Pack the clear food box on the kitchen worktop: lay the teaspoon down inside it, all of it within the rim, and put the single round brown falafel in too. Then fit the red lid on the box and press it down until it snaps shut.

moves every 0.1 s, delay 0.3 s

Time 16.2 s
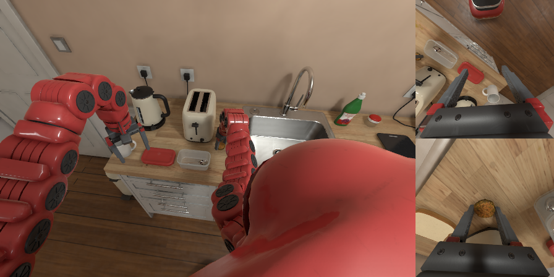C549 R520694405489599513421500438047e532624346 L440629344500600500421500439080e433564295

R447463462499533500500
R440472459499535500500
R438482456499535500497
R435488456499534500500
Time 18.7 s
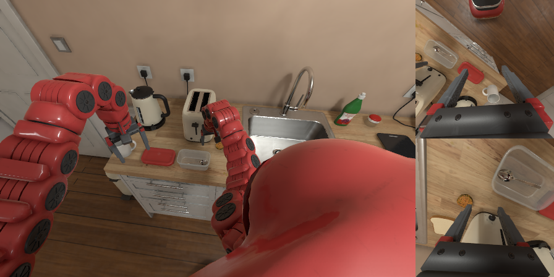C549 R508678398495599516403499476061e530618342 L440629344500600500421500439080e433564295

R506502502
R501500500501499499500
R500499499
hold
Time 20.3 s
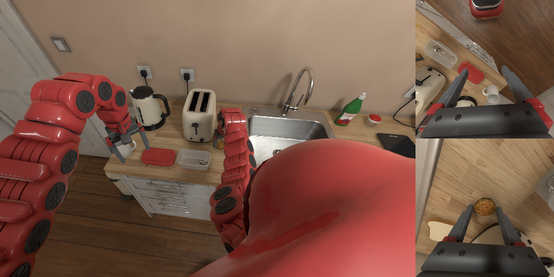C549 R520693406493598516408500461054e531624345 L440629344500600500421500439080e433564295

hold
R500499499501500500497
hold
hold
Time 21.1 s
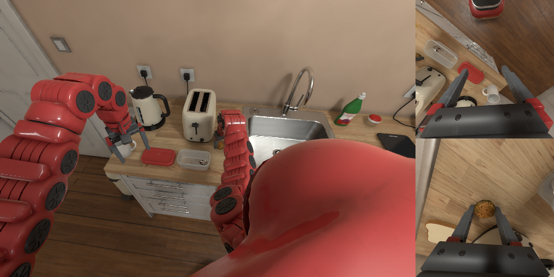C549 R520695406493598516408500461046e531625345 L440629344500600500421500439080e433564295

R471454479500513500500
R456456469500518500500
R447462461499522500500
R441471457499523500500e480495491 Le499500502
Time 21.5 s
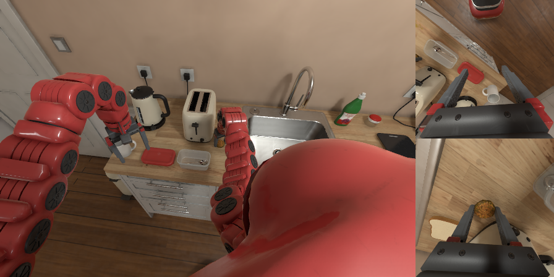C549 R519689405493598517407500462046e532623344 L440629344500600500421500439080e433564295

R437481454499523500500
R435488454499523501500
R436492455499522501500
R444494461499519501500
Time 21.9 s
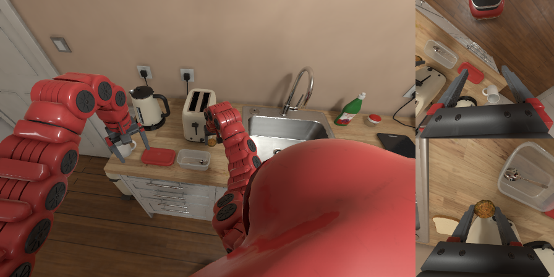C549 R506678396497598518402501481046e531619340 L440629344500600500421500439080e432564295

R455496467499515500500
R470497478500510500500
hold
hold
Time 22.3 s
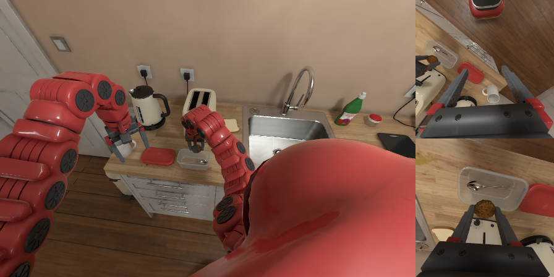C549 R488674383501598518400500504046e521619337 L440629344500600500421500439080e433563295

hold
hold
hold
R500508499499500501500
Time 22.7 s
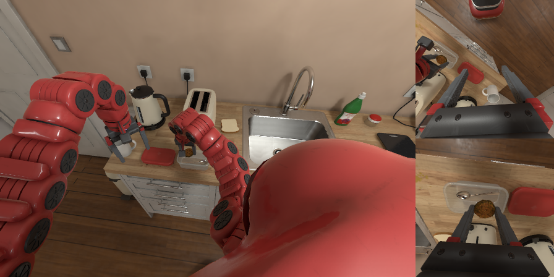C549 R481674378503598518401500512046e516618336 L440629344500600500421500439080e433563295

R500519499
R500531499
R501537499500500500500
R501535498
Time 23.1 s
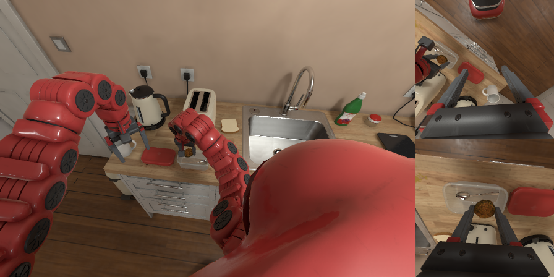C549 R480675378502598517401500512046e516618336 L440629344500600500421500439080e433563295

R500528499
R499518499
R500511498501500500511
hold
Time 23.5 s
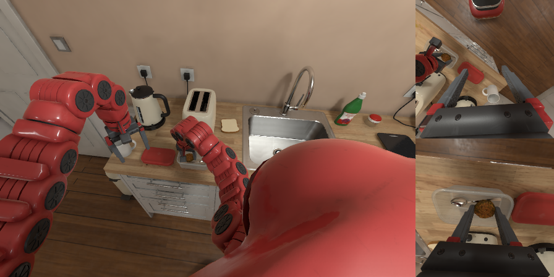C549 R480686378502599517401500512046e515624334 L440629344500600500421500439080e433563295

hold
hold
hold
hold
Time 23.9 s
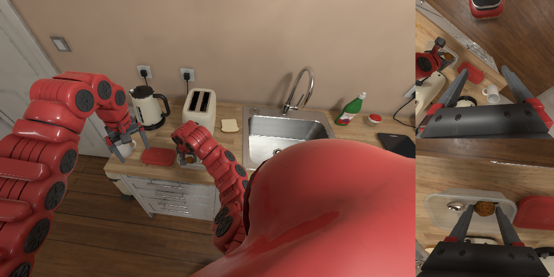C549 R480689378502598517401500512057e515627333 L440629344500600500421500439080e433563295

R500485499
R500470499e498480506 Le500500503
R496451501
R492441502500497500500
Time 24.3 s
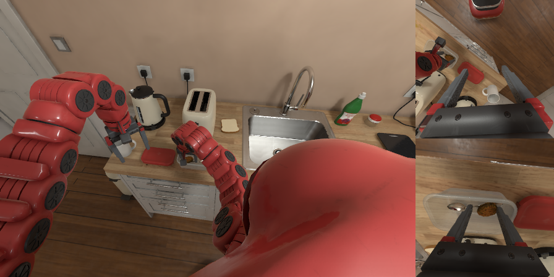C549 R480690378502598517401500512057e515627333 L440629344500600500421500439080e433563295

R488450502499484500500
R486466503499470500500
R486484502499459499500
R485493503500453499503
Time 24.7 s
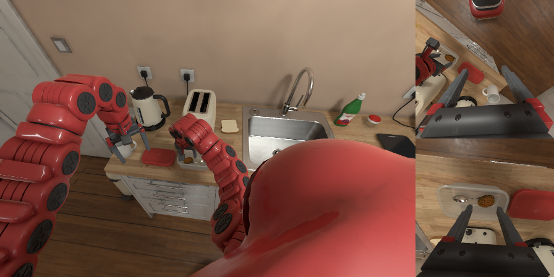C549 R479678379502598518401500511057e515622335 L440630344500600500421500439080e433565295

R483498503500450500500
R481501502500449500500
R480503502500449500500
R479505502500449500500
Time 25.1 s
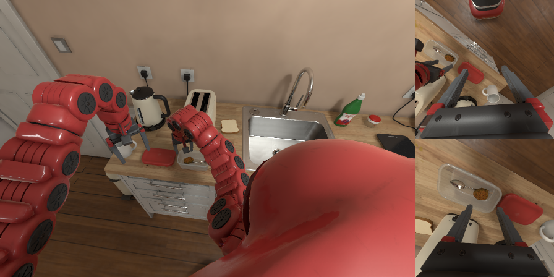C549 R475673380496599516404500472060e513617337 L440630344500600500421500439080e433565295

R480506503500449500500
R480506503500449500500e475496504
R480506502501449500500e472495505
R483509501501452500500e471494503
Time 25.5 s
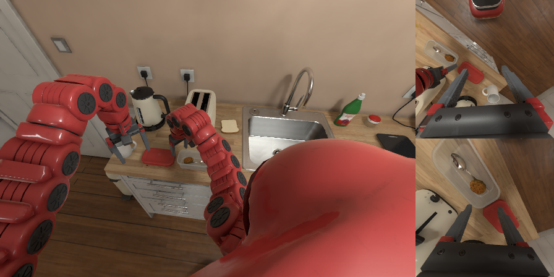C549 R469674381488599511430500428060e511618339 L440630344500600500421500439080e433565295

R486516500501464500500e473499501
R491523500e478505499
R495521499
hold
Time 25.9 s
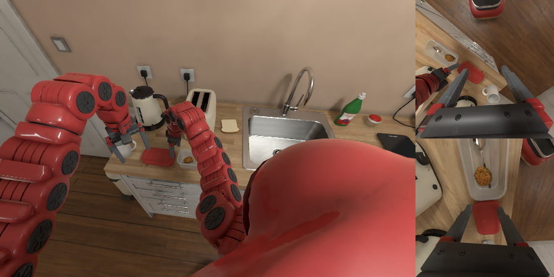C549 R463676382484599503474499403060e504616340 L440629344500600500421500439080e433565295

hold
hold
hold
hold
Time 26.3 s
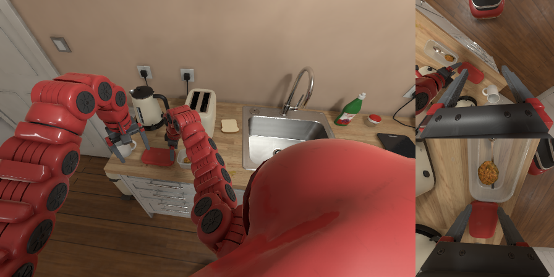C549 R461682382484599502487500401060e499617340 L440629344500600500421500439080e433565295

R501511498
R501523498500499500500
R501532498
R501532498
R500524499
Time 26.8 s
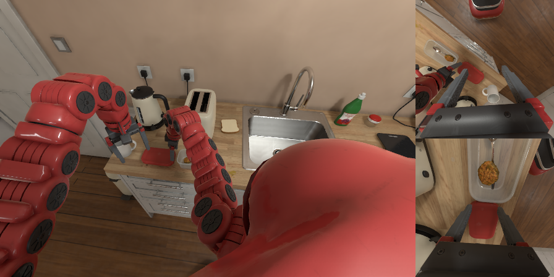C549 R461682382484599502487500401060e499618339 L440629344500600500421500439080e433565295

R500515499
R500508498
hold
hold
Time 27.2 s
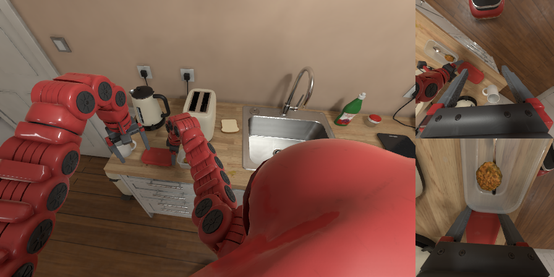C549 R461692382484599501488500401060e498623338 L440629344500600500421500439080e433565295

R500499499500501500481
hold
R500498499
hold
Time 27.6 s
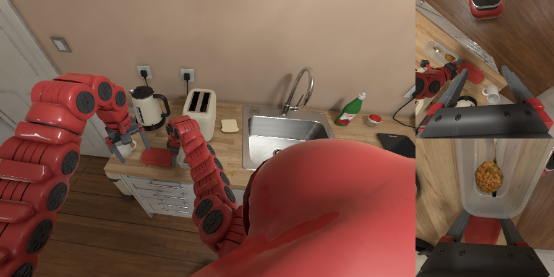C549 R461694382484599502488500401060e498624338 L440629344500600500421500439080e433565295

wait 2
R501498499501500500490
R500498499
R494493501
R488486503500499500500
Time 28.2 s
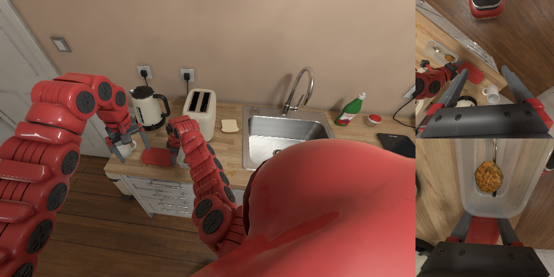C549 R461694382484599502488500401049e498624338 L440629344500600500421500439080e433565295

R487470504
R493455502500500500500
R508446499500500501500
R523444495500501503500
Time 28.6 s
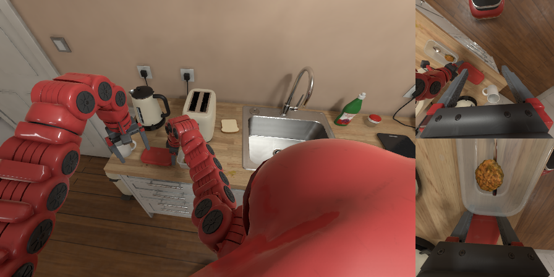C549 R460693382484599502488500401049e497623338 L440629344500600500421500439080e433565295

R541457492500500506500
R557474489500500508500e583503505
R566489486500499509500e594513500 Le499497501
R570498483500499510500e596518494 Le499497501
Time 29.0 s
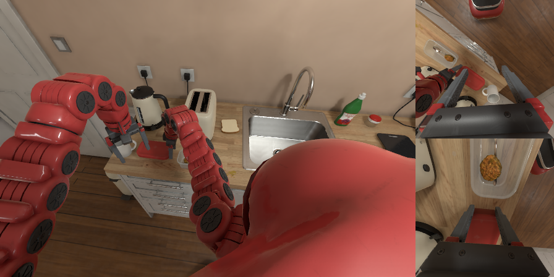C549 R460679383483599503488501401049e499617340 L440629344500600500421500439080e433565295

R571501482500499511500
R571502481500500511500
R570501481500500511500
R568501483500500510500
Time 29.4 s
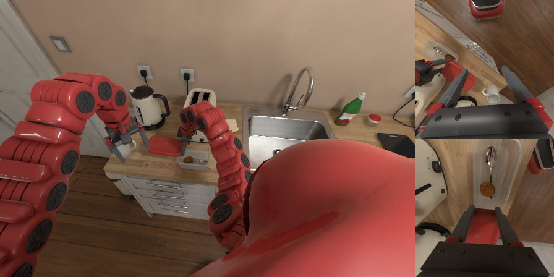C549 R477673381476597505488502401049e523618340 L440629344500600500421500439080e433564295

R559501485500500509500
R546500489500500507500
R529500492500500505500
hold
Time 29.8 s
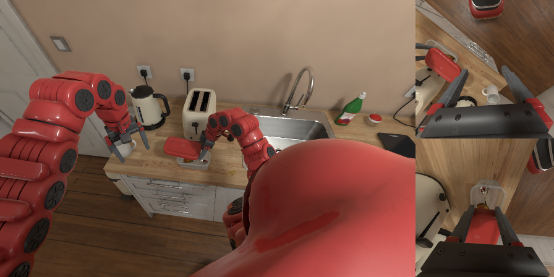C549 R497673376466594505488501401049e549621334 L440629344500600500421500439080e433563295

R506499496
hold
hold
hold
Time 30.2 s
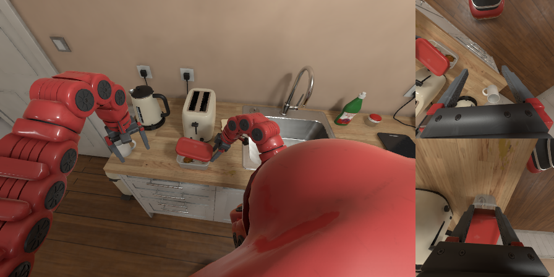C549 R509673374460591505488500401049e561622329 L440629344500600500421500439080e432563295

hold
hold
R500509499
R500518499
R500524499
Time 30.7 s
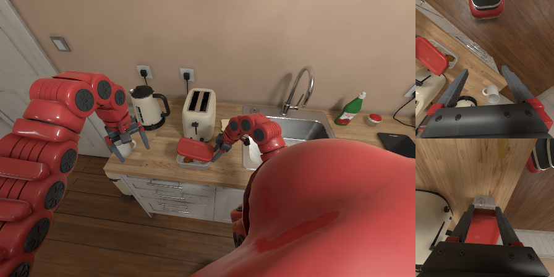C549 R509673374460591505488500401049e561622329 L440629344500600500421500439080e432563295

R499523498
R497516499
R494509500
R493503500501500499500
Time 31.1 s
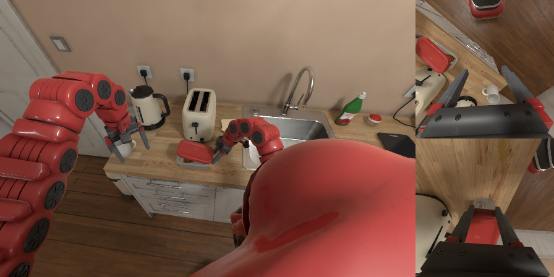C549 R509679374459591504488499401049e561625328 L440629344500600500421500439080e432563295

R493500500500500498500
R495499499500500495500
R497498499499500493500
R498498499499500491500
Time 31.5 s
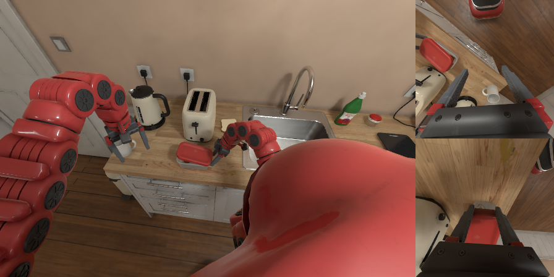C549 R508682374460591505488500401049e559627328 L440629344500600500421500439080e432563295

R498498499499500490500
R498498499499500490500
R499498499499500489500e479498510 Le500500502
R499498498499500490500
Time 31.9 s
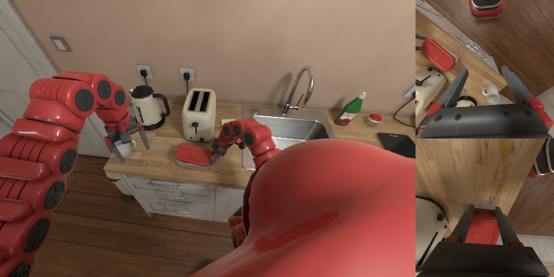C549 R507682374466594504488500401049e556626329 L440629344500600500421500439080e432563295

R499498499499500491500
R499499499499500492500
R499500498499500493500
R499500498499500493500
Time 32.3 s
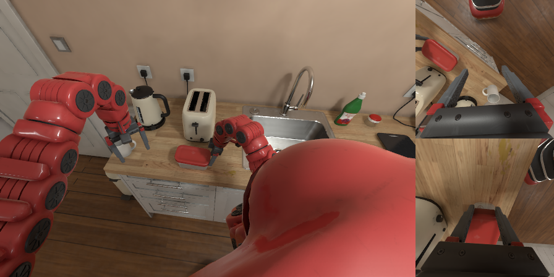C549 R507682374477597503488500401049e551625332 L440629344500600500421500439080e432564295

R499500498499500494500
hold
hold
hold
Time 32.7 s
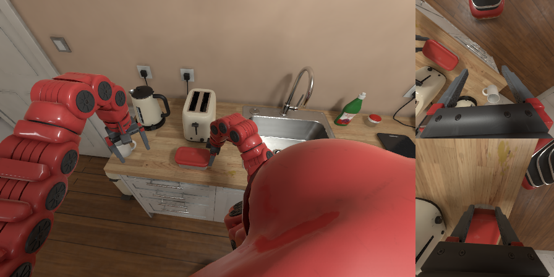C549 R507683374484599502488500401049e547624333 L440629344500600500421500439080e432564295

R500499499
hold
hold
R500499499500500499511
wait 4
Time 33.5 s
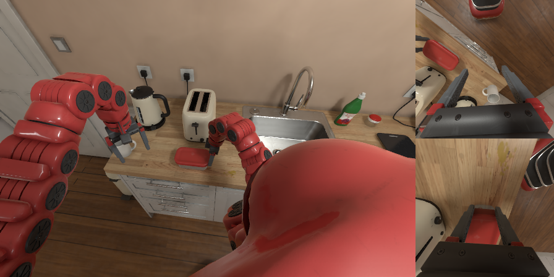C549 R506683374486599501488500401049e545624334 L440629344500600500421500439080e432564295

hold
R500491498
R499479498
R488470500500500499486
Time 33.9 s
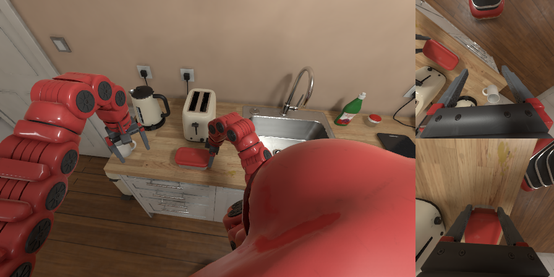C549 R506683374486599501488500401060e544624334 L440629344500600500421500439080e433564295

R468470503
R448477505500500498472
R432486507500500497500
R436497506
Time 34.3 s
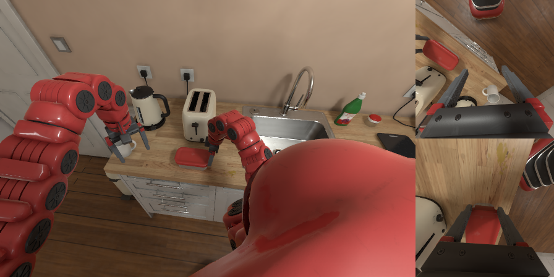C549 R506679374486599502488500401059e544622335 L440629344500600500421500439080e432564295

R452508503
R472514501
R488516499
R497512499
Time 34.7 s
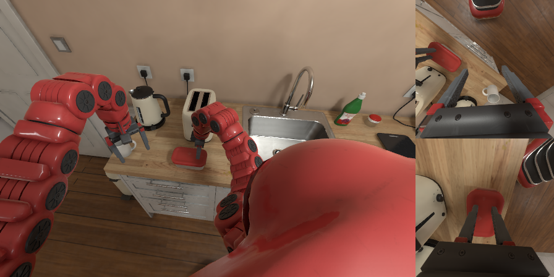C549 R490674377489599501488499401031e529617340 L440629344500600500421500439080e433564295

hold
hold
hold
hold
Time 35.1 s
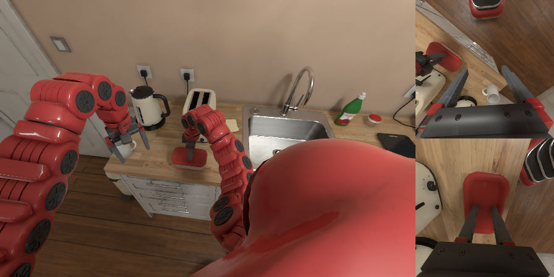C549 R483678377489599501488500401031e521619339 L440629344500600500421500439080e433564295

hold
R500504499
R500506499
R500508499
R499510499
R499512499
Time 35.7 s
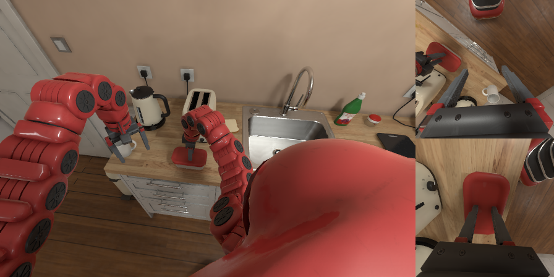C549 R483679377490599501488500401031e521619340 L440629344500600500421500439080e432564296

R499513499
R499515499
R499516499
hold
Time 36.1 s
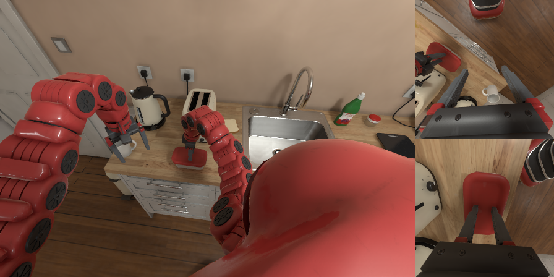C549 R482679378490599502488501401031e520620340 L440629344500600500421500439080e432564296

R500501501500500500500
hold
hold
hold
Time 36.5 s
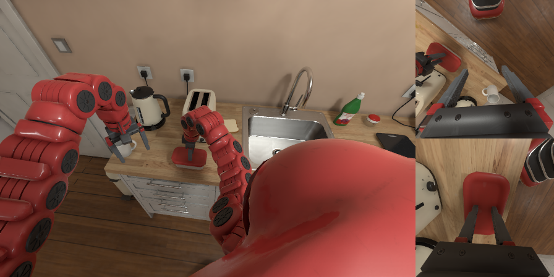C549 R482679379490599502488501401031e519620341 L439629345500600500421500439080e432564297

R501501499
R501499499 L501499498
R501492499
R502481498501500500516
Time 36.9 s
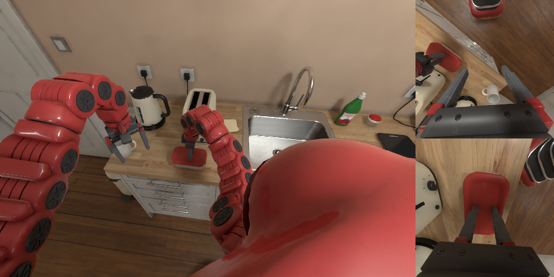C549 R482679378490600502488500401031e520619339 L440629344500600500421500439080e433564295

R504467491504500502500
R508456483508500504539
R513454474511500505500e550474487 Le500500503
R514457467513500506532e554478483 Le500500503
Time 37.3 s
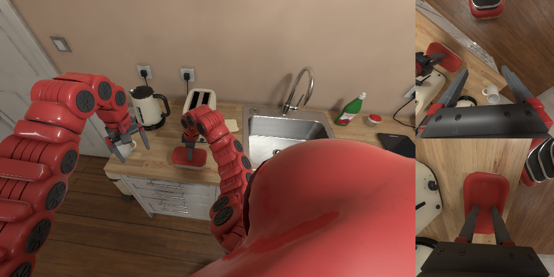C549 R483677378490599502488501401031e521619339 L440629344500600500421500439080e433564295

R514465466512500506500e547486484 Le500500503
R511474470509500505500
R508483479
hold
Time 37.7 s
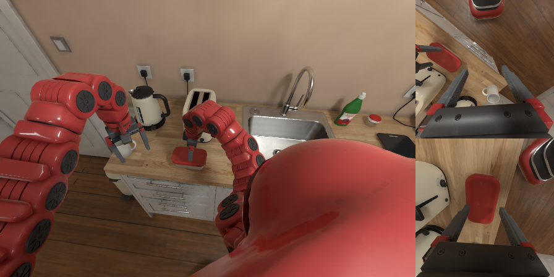C549 R485665373486598512487511401077e533612337 L440629344500600500421500439080e433564295

R502494494501499501500
L500499498
hold
hold
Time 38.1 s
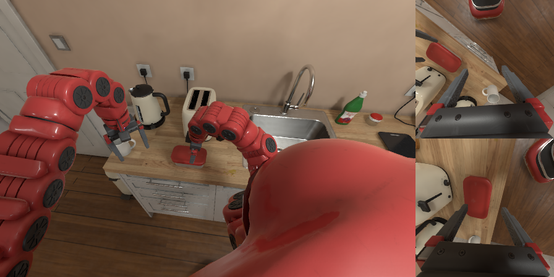C549 R488656366482596521487518403080e542607334 L440627344500600500421500439080e432562295

hold
hold
hold
hold
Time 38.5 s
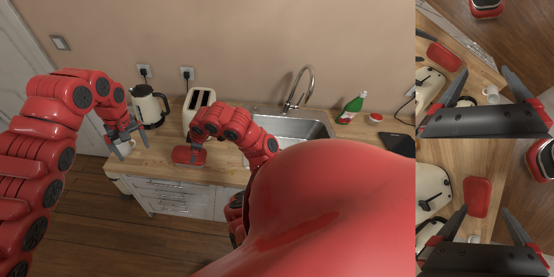C549 R488655365482596521487519403080e543606334 L440627344500600500421500439080e432562295

hold
hold
hold
hold
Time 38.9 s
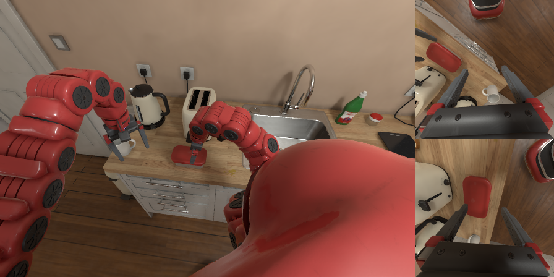C549 R488655365482596521487519403080e543606334 L440627344500600500421500439080e432562295

hold
hold
hold
hold
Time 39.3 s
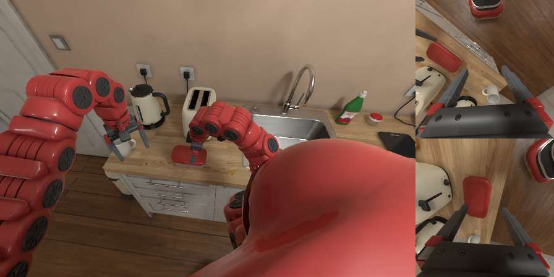C549 R488655365482596521487518403080e543606334 L440627344500600500421500439080e432562295

done
